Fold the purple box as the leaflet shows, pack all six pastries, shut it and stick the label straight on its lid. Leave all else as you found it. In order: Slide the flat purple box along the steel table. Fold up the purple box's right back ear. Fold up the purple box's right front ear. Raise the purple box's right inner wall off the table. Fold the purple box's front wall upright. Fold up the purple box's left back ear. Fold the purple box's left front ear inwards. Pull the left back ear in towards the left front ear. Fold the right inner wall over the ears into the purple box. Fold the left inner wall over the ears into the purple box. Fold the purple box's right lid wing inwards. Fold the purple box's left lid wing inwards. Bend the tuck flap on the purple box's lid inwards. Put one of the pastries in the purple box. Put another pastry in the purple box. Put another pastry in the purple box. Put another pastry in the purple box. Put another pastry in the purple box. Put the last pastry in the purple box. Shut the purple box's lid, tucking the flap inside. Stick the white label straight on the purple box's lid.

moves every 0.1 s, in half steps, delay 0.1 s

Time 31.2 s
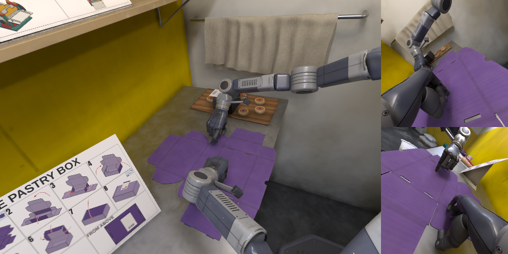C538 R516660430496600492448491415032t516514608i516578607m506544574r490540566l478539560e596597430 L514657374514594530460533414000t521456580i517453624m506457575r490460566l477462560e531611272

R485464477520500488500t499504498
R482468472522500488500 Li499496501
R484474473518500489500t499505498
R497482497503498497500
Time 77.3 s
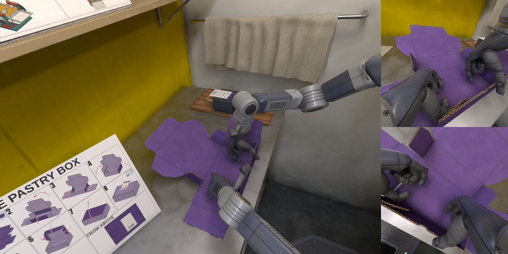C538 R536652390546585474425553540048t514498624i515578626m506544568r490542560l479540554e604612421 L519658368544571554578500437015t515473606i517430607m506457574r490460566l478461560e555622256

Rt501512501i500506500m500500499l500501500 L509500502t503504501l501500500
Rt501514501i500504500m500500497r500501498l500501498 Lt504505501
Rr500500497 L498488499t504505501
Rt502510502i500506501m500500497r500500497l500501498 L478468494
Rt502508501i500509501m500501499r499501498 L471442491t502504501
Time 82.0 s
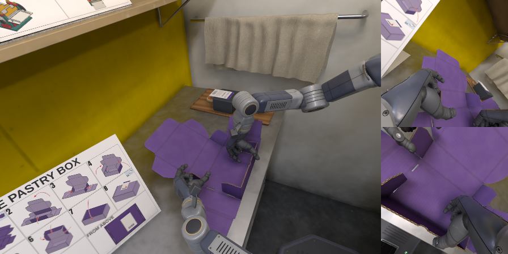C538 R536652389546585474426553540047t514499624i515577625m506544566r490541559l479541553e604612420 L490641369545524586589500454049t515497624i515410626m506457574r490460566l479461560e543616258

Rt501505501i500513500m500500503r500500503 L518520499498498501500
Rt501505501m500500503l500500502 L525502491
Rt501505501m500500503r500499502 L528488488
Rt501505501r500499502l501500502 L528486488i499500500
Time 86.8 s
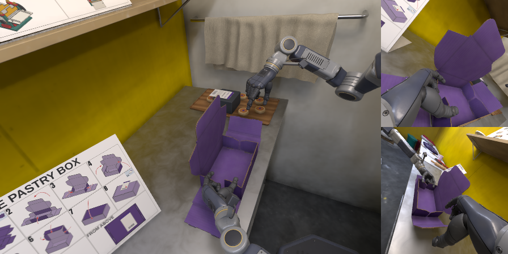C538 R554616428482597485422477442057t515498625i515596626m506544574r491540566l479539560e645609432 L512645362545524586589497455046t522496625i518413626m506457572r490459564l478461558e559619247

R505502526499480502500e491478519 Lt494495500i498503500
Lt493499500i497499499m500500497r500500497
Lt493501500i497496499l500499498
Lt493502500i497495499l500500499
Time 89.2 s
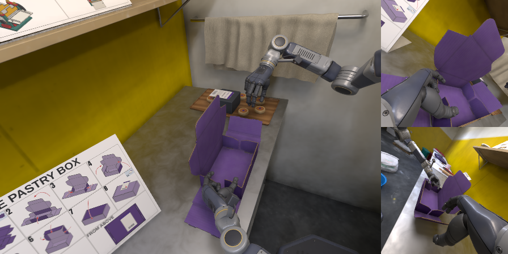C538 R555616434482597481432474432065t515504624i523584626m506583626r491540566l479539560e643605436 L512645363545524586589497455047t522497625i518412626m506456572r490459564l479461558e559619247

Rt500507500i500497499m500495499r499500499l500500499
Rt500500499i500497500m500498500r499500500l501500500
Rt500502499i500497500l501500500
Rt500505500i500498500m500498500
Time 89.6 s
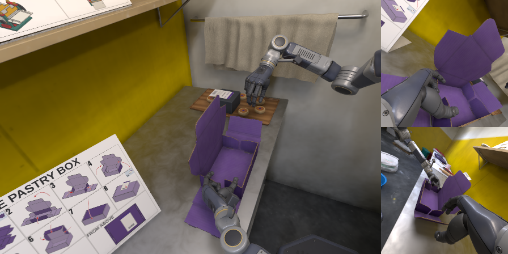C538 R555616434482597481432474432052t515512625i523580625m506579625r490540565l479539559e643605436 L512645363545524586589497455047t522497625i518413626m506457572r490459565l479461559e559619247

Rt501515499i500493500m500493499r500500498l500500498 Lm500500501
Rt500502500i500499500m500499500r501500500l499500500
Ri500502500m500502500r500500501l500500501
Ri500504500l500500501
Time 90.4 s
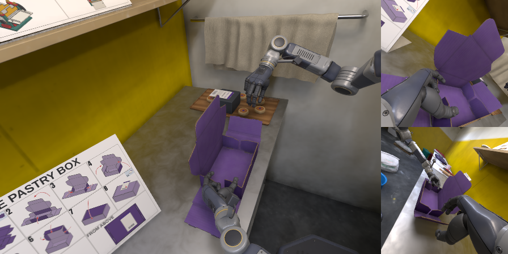C538 R555618434482596480433473431048t515515624i524578625m506578625r490540566l478539560e642606435 L512645363545524586589497455047t522497625i518413626m506457573r490459565l479461559e559619247

R500548515488486509500
R498548515488486509500
R498548515490486509500
R498546515490486509500
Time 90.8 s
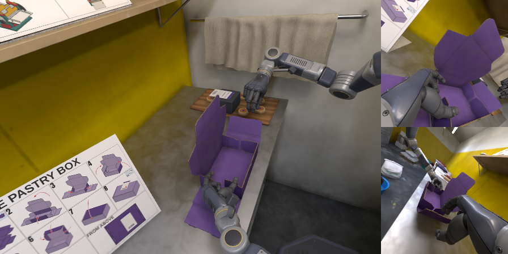C538 R555626437478593471441464428048t515515624i524578625m506578625r490540566l478539560e639609433 L512645363545524586589497455047t522497625i518412626m506457573r490459565l479461559e559619247

R497544513490488509500
R499534511494490508500
R499516504
R500504500500500500500
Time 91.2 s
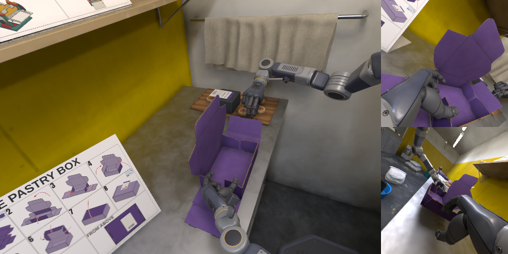C538 R554637440474588461453453425048t515515624i524578625m506578625r490540566l478539560e634609434 L512645363545524586589497455047t522497625i518412626m506457573r490459565l479461559e559619247

hold
hold
hold
R488504478493500504500e499506496
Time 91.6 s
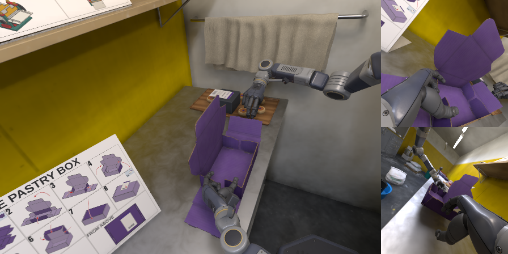C538 R554638440474588461453453425048t515515624i524578625m506578625r490540566l478539560e634609433 L512645363545524586589497455047t522497625i518412626m506457573r490459565l479461559e559619247

R478508458486500508500
R474498451488500508500
R474482449493500504500
R473476447497500503500
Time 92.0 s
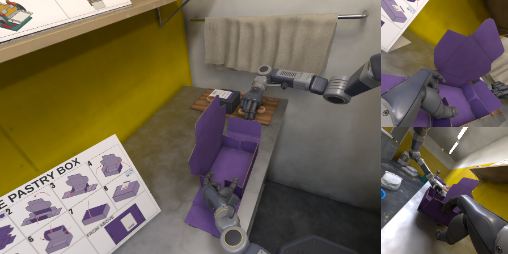C538 R550637432470583454455445429048t515515624i524578625m506578625r490540566l478539560e634612431 L512645363545524586589497455047t522497625i518412626m506457573r490459565l479461559e559619247

R473476445497500503500m500500501
R472482443e498512486
R472492443e496510486
R472500443e494514485
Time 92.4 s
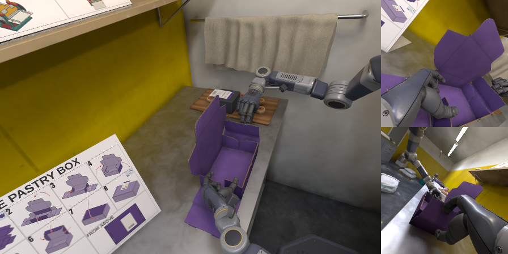C538 R543633419469582452456443430048t515515624i523578625m506578626r490540566l478539560e633615427 L512645363545524586589497455047t522497625i518412626m506457573r490459565l479461559e559619247

R474506443e493516483
R479516452e493514483
R482528464m500499499
R487536475504500499500t500505500i500498500m500497499r500500499
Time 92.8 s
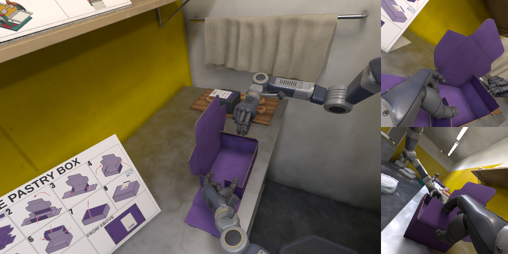C538 R539634409469582452456443431048t515515624i523578625m506578626r490540566l478539560e631618424 L512645363545524586589497455047t522497625i518412626m506457573r490459565l479461559e559619247

R493538481509500495500t501510499i500495500m500495499r500500497l501501498
R497528490520500488500t501519497i499490499m500491498l501500497
R501516496528500482500t502524494i499487498m500487497r500500497l501500497
R498510492532500479500t502515497i499492499m500491498r500500497l500500498
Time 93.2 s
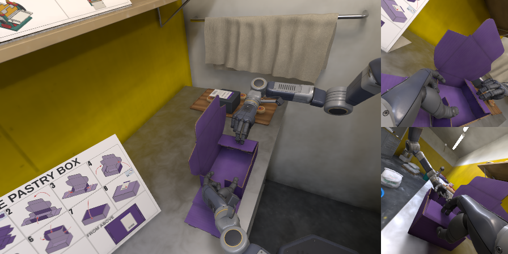C538 R537642406474588461453453425034t515524623i523573625m506574624r490540564l479539557e630619422 L512645363545524586589497455047t522497625i518412626m506457573r490459565l479461559e559619247

R494508487532500479500t501508499m500495500r500500497l500500498e488476526
R494508487532500481500t501500501i501502501m500500501r500501498l500501498e485474527
R494510487532500479500m500501501e478474525
R495514489530500479500m500502501r500501500e473474524
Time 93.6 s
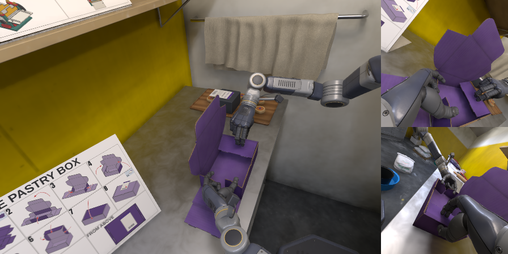C538 R537644406488598484448480417027t515526623i523568625m506568624r490540561l479540555e628614428 L512645363545524586589497455048t522497625i518412626m506457573r490459565l479461559e559619247

R498514492530500481500t501506499i500498500m500499501l500500501
R501518498526500482500r500500501
R502522499521500486500t501506499m500497500
R502520501512500491500r500500501
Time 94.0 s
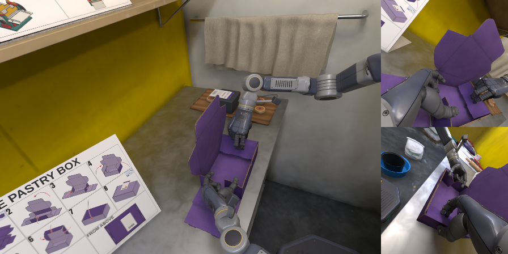C538 R537647405502600504447505415027t515526624i523567625m506569624r490541561l478540555e622609432 L512645362545524586589497455047t522497625i518412626m506457573r490459565l479461559e559619247

R503514503507500494500t501506499i500498499m500496499
R503510503t501507499l501500500
R503508503503500497500t500507499i500497500m500496500
R505506503t500507499i500497500m500496500r500500499
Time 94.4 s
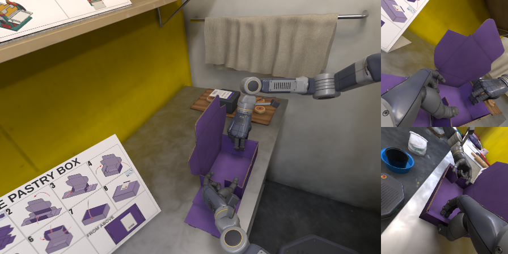C538 R537649406505599509447510416022t515529623i523566624m506567624r490541562l479540556e620608433 L512645362545524586589497455047t522497625i518412626m506457573r490459565l479461559e559619247

R504506501503502497500t500508498i500496499m500495499l500500499
R505508503t501509498i499495499m500493499
R505510503503500497500t501510497i499495499m500492498r500501499
R505512503507500494500t502511497r500501499
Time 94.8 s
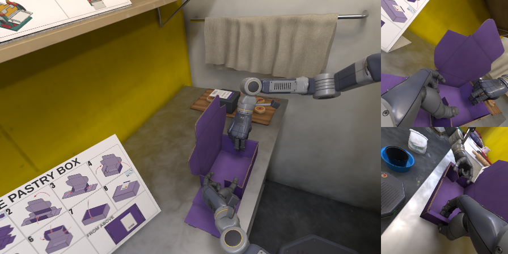C538 R538650406506599511447512416019t515531623i523564624m506566624r490541561l478540555e620608433 L511645362545524586589497455047t522497625i518412626m506457573r490459565l479461559e559619247

R503514503512500491500t502513497i500495499m499491498r500501499l500500499
R503516503516500489500t502514496i500495499r500500499
R505520505515500488500t502516495m499491498r500500499
R506522507515502488500t503518494r500500499l501501499
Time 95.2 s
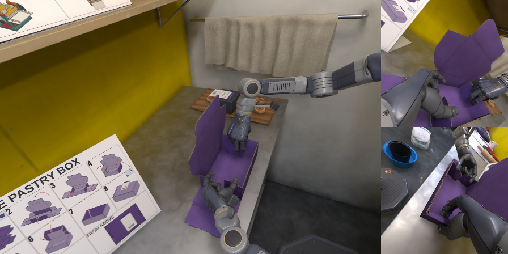C538 R537650406510598519448521417019t514529624i523562624m506565624r490542560l478540554e617606433 L512645362545524586589497454047t522497625i518412626m506457573r490459565l479461559e559619247

R504526507517502487500t503520494i499495499m500491498r500501499
R506528509519502485500
R507528511519502485500t503524492i499494498m500491498r500501498l500500499
R507530511519502485500
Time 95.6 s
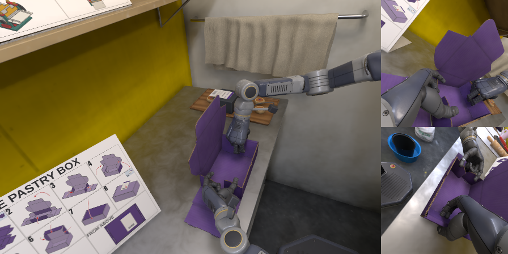C538 R537650405516595529450533420021t514526624i523561624m506564622r490542559l479541553e612603434 L512645362545524586589497454047t522496625i518412626m506457574r490459565l479461559e559619247

R508532512521502484500t503527491i499493498m500491499l500500499e473486499
R508534512522502482500t503530490m500491500e470484498
R510536514522502482500
R510534514521502484500t503534489i499492498m499491500r499500499l500501499
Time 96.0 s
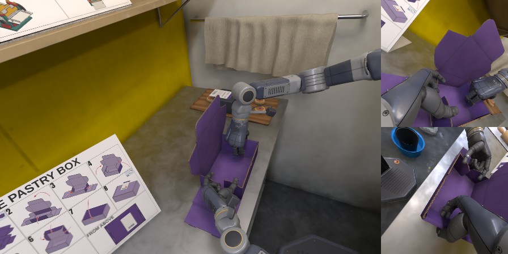C538 R537651404520591535452541422024t515522624i523561623m506562620r490543557l479541552e608600434 L512645362545524586589497454047t522496625i518412626m506456574r490459565l479461559e559619247

R511534516
R511532518511502489500
R511528518508504492500
R508526512506504492500
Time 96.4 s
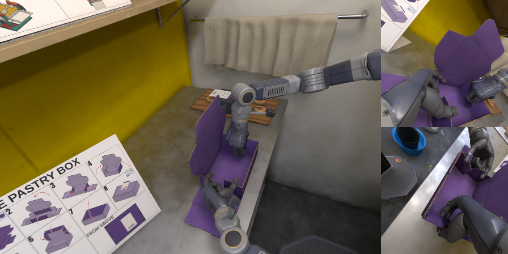C538 R537651405522590538452543424017t515527623i522557622m506559618r490542557l478542551e607600434 L512645362545524586589497454047t522496625i518412626m506456574r490459565l479461559e559619247

R506524507
Rt503522493m500494500r500501499
hold
hold
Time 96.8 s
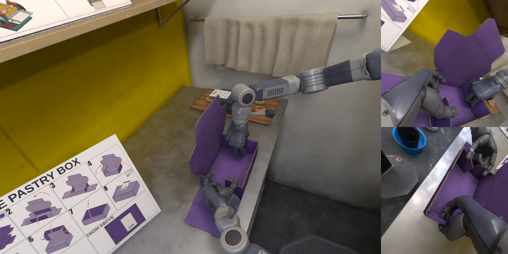C538 R538653407523589538452545424008t515534622i522556622m506559621r490543556l478542551e607600434 L512645362545524586589497455048t522497625i518412626m506457573r490459565l479461559e559619247

hold
R504506501494500502500t502514496i500498500m500495499
R505500503484500509500t500503499i500499500m500499500
R505494503478500512500t500498500i500501500m500501499
R505490503478500512500t500496500i500502500m500503499 L495510495
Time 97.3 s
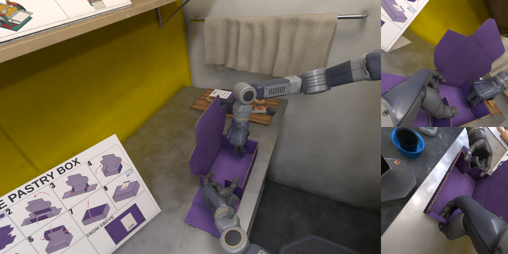C538 R538653407519593532451537421007t515535622i523556622m506559623r490543556l478542551e611602434 L512645362545524586589497455047t522497625i518412626m506457573r490459565l479461559e559619247

R502490501488500508500t500496500i500504500m500505500 L492488488
R499494498497500503500t500493500i500506500m500507501r500499501l500500501 L487466477
R498496494t500484502i501518503m500516503r500498503l501498503 L484456465495508504500
R500496494502500499500t500476502i501526503m500522503r500497505l501497504 L482458457489516511500i500499500m500500501r500500501l500500501
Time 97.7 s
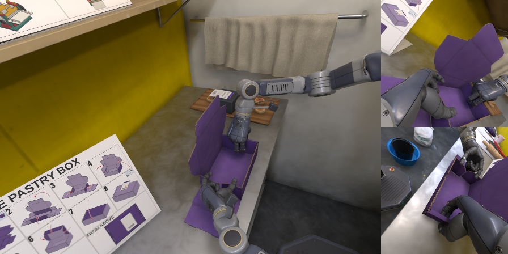C538 R538652407513597522449526418015t515531622i523559622m506563622r490543556l478542551e616605434 L510643361545525586589496455047t517496625i516411625m506457573r490459565l479461559e558616244

R501498496t501475502i501532502m500528502r500498506l500499504 L483468453485520514500i500499500e454442469
R499500496502500499500t501479501i500520501m500522501r500499504l500499502 L482476451482524517500
R499500496503502497500t500486500i500513500m500514500l500500502 L482482457482524519500
R499500496t500492500i500505500r500500502 L484484463483524521500t500499499i500503496
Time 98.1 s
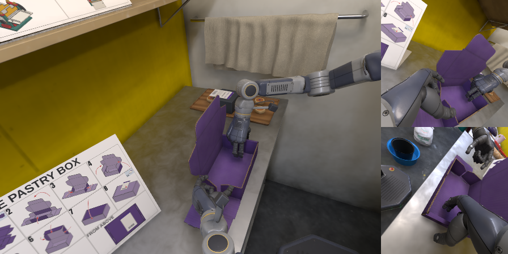C538 R537651406514596523449527418075t515503625i524593626m506592625r490540562l478540556e615604434 L506635349553539575582499442048t515497625i515410625m506457574r490459566l478461560e549604236

R499500496502500499500r500500502l501500502 L486488473485524523500t501494493i501512482
R499498496502500499500r500500502 L488494480486522525500t501489485
R499498496502500499500r500500502l500500502 L492498488489520528500t501489490i500504497
R499498496502500499500l500500502 L494500493491520529500t500489495i500505502m500500498r500500498l501500498e477482506
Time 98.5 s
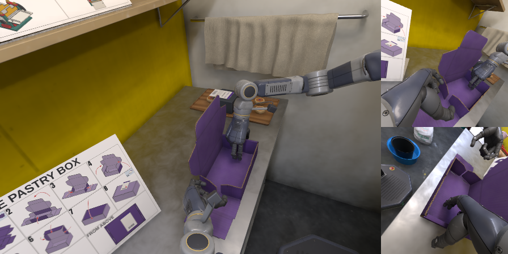C538 R537651405515596524449529419088t515495624i524598626m506598625r490540564l478539557e613604434 L503633343557555561571504430039t516492622i516420615m506457574r490459566l478461560e542596235

R501498496504500499500 L495502495491520529500t500499494i500500497m500499500r501500500l501500500e475480507
R499498496 L493500498491520529500t499498497i500505495m500500499l500500499
R499500496501500498500 L493500498491520529500t500493496i501507495m500500497r500500498l500499498
R499500496501500498500 L495502497491520529500t499502500i500499500m500500501r500500501l500500501
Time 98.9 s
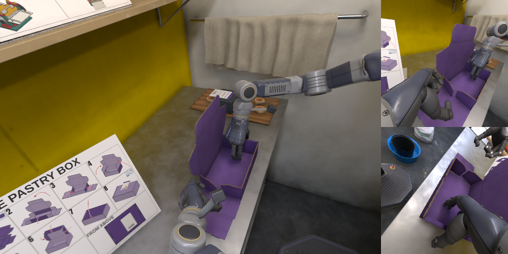C538 R536650404516595527449531420088t515495625i524598626m506598625r490540566l478539560e612603434 L500634341550573546556514418028t516483609i516424609m506456574r491460565l479461559e537592236

R499498496502500499500 L496502495491520529500t500503497i500496498
R499498496502500499500 L497502497491520529500t500506498r500500502l500500502
R501498496502500499500 L497502497491520527500
R499502498502500499500 L497502497491520527500
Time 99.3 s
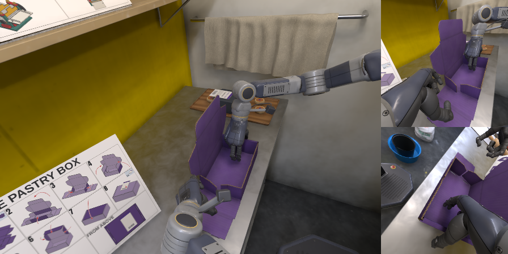C538 R535650403518594528450533420088t515495625i524598626m506598625r490540566l478539560e610603433 L498635339538586534538519410029t516483607i516423608m506456574r490460566l479461560e534589237

R500508500502500499500e494494502 L495502497493520529500e486482504
R502514501 L495502495491520529500
R505518503 L496502495491520529500
R505520503 L499504496491520529500
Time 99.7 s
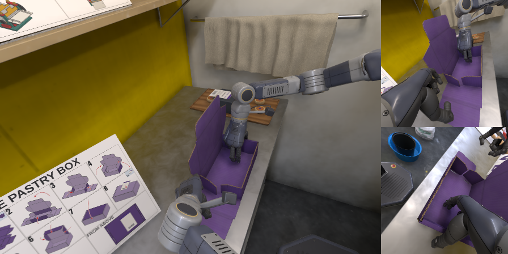C538 R535651403518594529450534421088t515495625i524598626m506598625r490540566l478539560e609602433 L496636338525594525522519404030t516484607i516422607m506456574r490460566l478461560e531585238

R505528505 L496510495493522527500
R506534507i500502499m501502500 L496518493494524522500
R507534509 L497528490495528518500
Ri500504499m501504500 L497540488495532514500
